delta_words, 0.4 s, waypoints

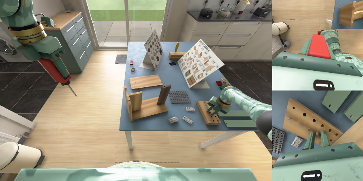R 533 660 350, 0 100 0, 71 0 -70, 22. L -283 243 292, -2 100 1, 97 2 -23, 42. Base. Head 0 50. Camera 710, 0 77 64, 100 0 0

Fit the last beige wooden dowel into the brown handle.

R down 1 tipaway 0 L up 1 close 10 B500500500
